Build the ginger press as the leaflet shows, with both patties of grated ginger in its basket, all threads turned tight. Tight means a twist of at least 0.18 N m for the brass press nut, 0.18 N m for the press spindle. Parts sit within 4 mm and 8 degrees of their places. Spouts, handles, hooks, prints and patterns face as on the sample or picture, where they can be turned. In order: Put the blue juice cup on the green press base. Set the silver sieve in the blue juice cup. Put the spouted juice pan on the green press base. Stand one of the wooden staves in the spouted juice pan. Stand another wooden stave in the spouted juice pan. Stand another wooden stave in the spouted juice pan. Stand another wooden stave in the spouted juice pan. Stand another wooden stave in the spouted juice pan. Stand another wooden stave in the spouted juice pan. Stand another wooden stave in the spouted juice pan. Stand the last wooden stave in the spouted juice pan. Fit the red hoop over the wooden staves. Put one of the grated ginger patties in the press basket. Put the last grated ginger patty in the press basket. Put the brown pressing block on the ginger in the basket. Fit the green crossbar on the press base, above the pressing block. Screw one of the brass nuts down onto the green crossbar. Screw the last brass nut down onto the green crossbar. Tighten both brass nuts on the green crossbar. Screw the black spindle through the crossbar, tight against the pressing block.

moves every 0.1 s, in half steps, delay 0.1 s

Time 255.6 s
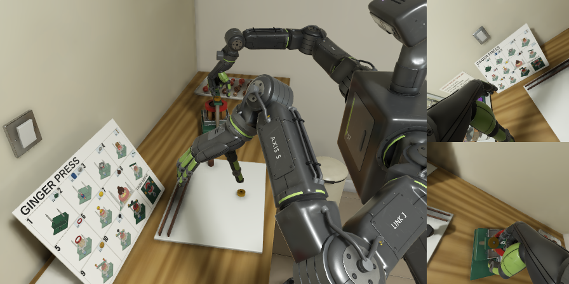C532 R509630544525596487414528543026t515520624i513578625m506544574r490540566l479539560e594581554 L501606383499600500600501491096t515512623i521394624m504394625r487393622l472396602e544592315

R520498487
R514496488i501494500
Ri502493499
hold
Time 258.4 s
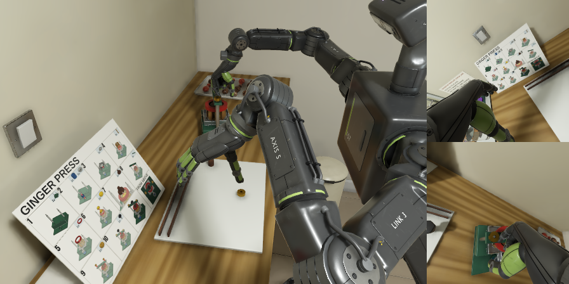C532 R512630543525596487415528544026t515520624i513577625m506544574r490540566l479539560e596583555 L501606384499600500600501491096t515512623i521394624m504394625r487393622l472396602e544592315

R507496470e499492498
R498496465i502494500
R488498468i502499500
R483500480
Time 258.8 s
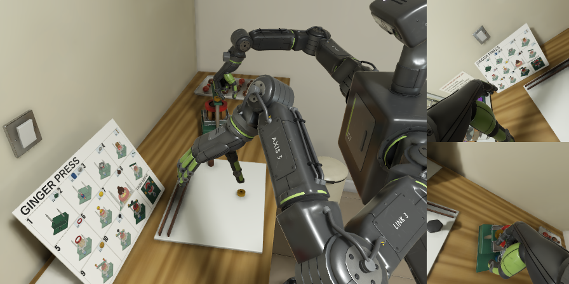C532 R512629537525596487415528543021t515520624i516569625m506544574r490540566l479539560e595581554 L502606383499600500600501492096t515512623i521394624m504394625r487393622l472396602e545592314

R479500490i500503500
R481498498i499504501
R482496505i499506501
R483498511i499506501
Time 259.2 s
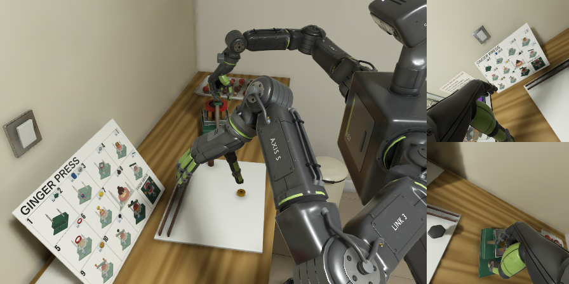C532 R507629536525596487414529543022t515520624i516569625m506544574r490540566l479539560e590579553 L501606383499600500600501491096t515512623i521394624m504394625r487393622l472396602e544592315

R488498515i499506501
R490500521i498507501
R497500526i498507500
R507500528i497505500
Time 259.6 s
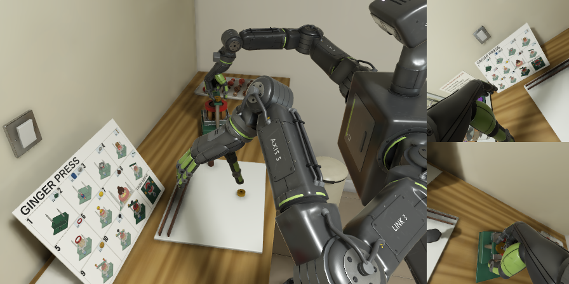C532 R504629539525596487414529543025t515520624i515577626m506544574r490540566l479539560e589579552 L501606383499600500600501492096t515512623i521394624m504394625r487393622l472396602e544592315

R514498524
R520498517i499498500
R522496507i500496499
R522496500i501496499
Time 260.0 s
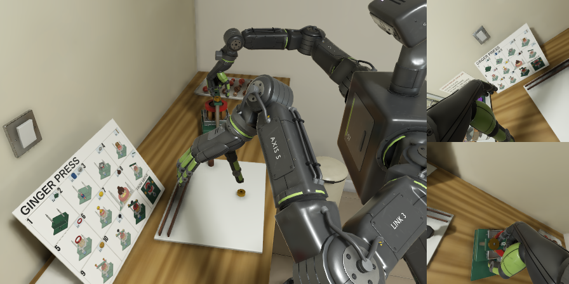C532 R508630544525596487414529543027t515520624i513579626m506544574r490540566l479539560e592581553 L502606383499600500600501491096t515512623i521394624m504394625r487393622l472396602e544592315

R521496494i501495499
R520496487i501494500
R520496481i502492500
R517496476
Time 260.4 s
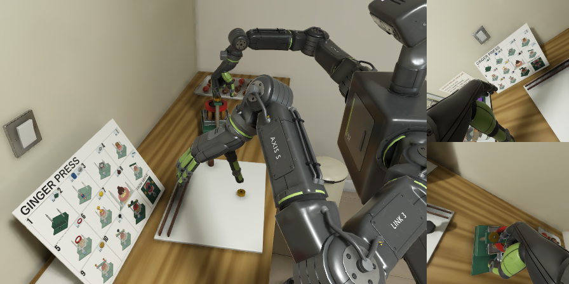C532 R512630543525596487415528544026t515520624i513577625m506544574r490540566l479539560e596582554 L501606384499600500600501491096t515512623i521394624m504394625r487393622l472396602e544592315

R509498469i502493500
R500500469i502496500
R489500474i501500500e484488495
R484500481e481486494
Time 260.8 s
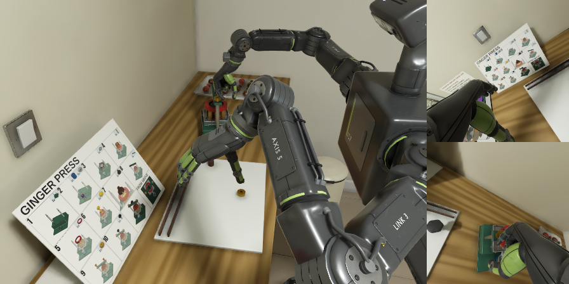C532 R512629537525596487414528543021t515520624i516568625m506544574r490540566l479539560e595581554 L502606383499600500600501492096t515512623i521394624m504394625r487393622l472396602e544592314

R481498489i500504501e478488493
R480498497i500505501e478492493
Ri499506501e487496496
R498498501i499506500
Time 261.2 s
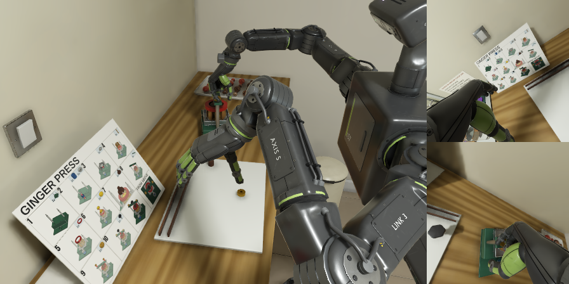C532 R508629535526596487414529543022t515520624i516570625m506544574r490540566l479539560e591580553 L501606383499600500600501491096t515512623i521394624m504394625r487393622l472396602e544592315

Ri498507500
Ri498507500
Ri498508501
R495500507
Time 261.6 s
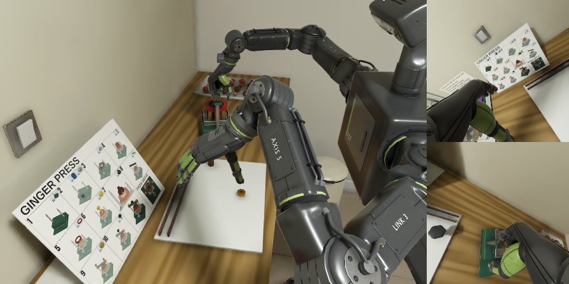C532 R508629535525596487414529543023t515520624i516572625m506544574r490540566l479539560e591580553 L501606383499600500600501491096t515512623i521394624m504394625r487393622l472396602e544592315

R486502512i498507501
R475502513500500504500i498507500
R473502514500500509500
R487502518500500518500i500499500
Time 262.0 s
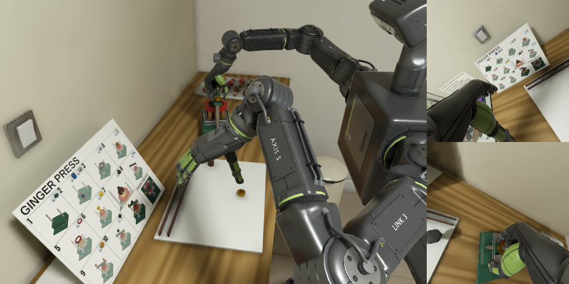C532 R503630538523597487413526543026t515520624i514579626m506544574r490540566l479539560e588579552 L501606383499600500600501491096t515512623i521394624m504394625r487393622l472396602e544592315

R503502523499502530500i501496500
R515504521498504539500i501495500
R519504515498504544500
R513502504498502528500
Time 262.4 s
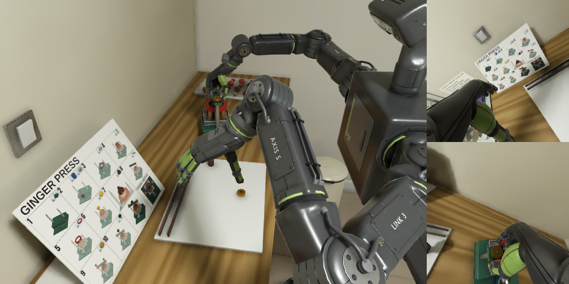C532 R503631542496599485410503544025t515520624i515575626m506544574r490540566l479539560e603587556 L502606383499600500600501491096t515512623i521394624m504394625r487393622l472396602e544592315

R504500500498502510500
hold
R499498498500500500500
R503496496501500497500
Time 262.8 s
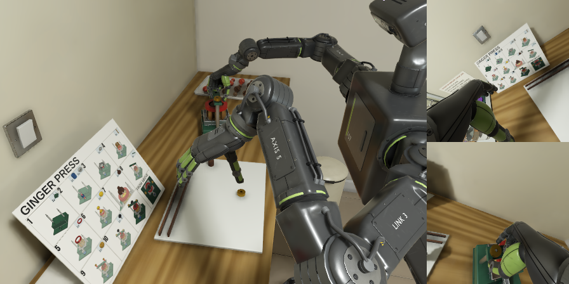C532 R503632543491598485411499545024t515520624i515575626m506544574r490540566l479539560e605588556 L501606383499600500600501491096t515512623i521394624m504394625r487393622l472396602e544592315

R505492497501498488500
R504490496501496479500
R500490496503496470500
R498490496502498465500e438462484
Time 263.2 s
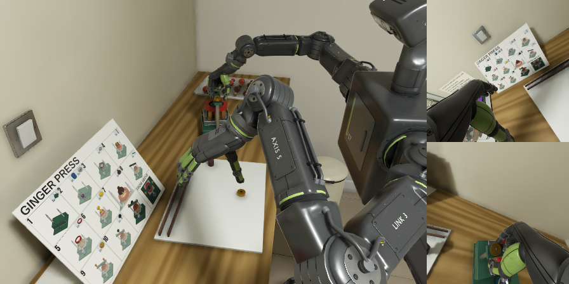C532 R504631542506599485411512543024t515520624i515575626m506544574r490540566l479539560e598585555 L502606383499600500600501491096t515512623i521394624m504394625r487393622l472396602e544592315

R499490494502498468500e446462482
R504490494503500474500
R512494501502500486500
R520498508
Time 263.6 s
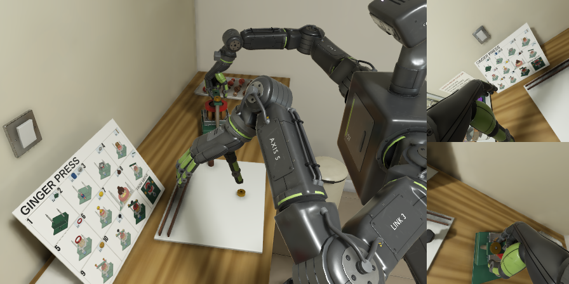C532 R505629542525596487414528543026t515520624i515577626m506544574r490540566l479539560e590579552 L501606383499600500600501491096t515512623i521394624m504394625r487393622l472396602e544592315

R527498509i500496499
R529498503i500494499
R524498494i501492499
R522496486
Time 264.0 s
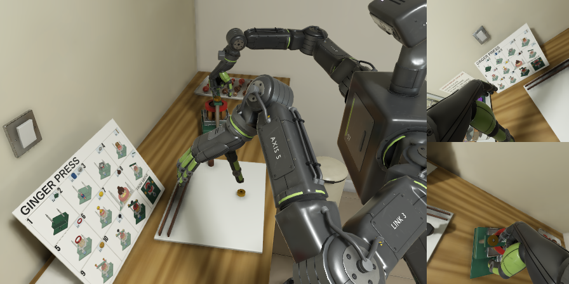C532 R510630544525596487414528543026t515520624i514577625m506544574r490540566l479539560e595581554 L502606384499600500600501491096t515512623i521394624m504394625r487393622l472396602e544592315

R519496479i502493500
R514496475i502492500
R507496470
R499498467i502496500
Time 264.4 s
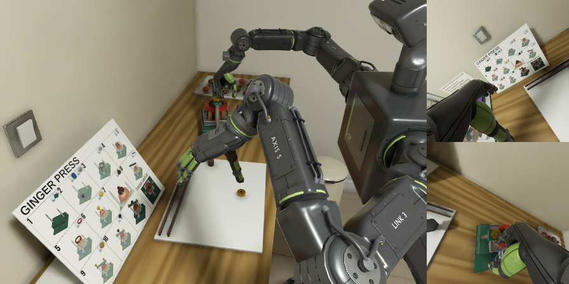C532 R513629540525596487414528543022t515520624i515569625m506543574r490540566l479539560e597582555 L502606383499600500600501491096t515512623i521394624m504394625r487393622l472396602e544592315

R490500471i501500500
R483500480i500503500
R481498489i500504500
R481498498500500500500i499505500
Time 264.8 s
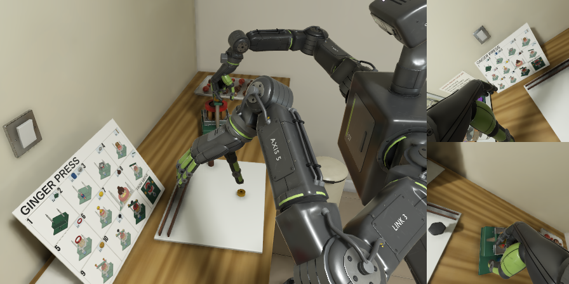C532 R510630535525596487414528543021t515520624i516568625m506544574r490540566l479539560e593581553 L501606383499600500600501492096t515512623i521394624m504394625r487393622l472396602e544592315

R482498505i499506501
R482498509i499507501
R486498516i498508501
R491500522i498508501
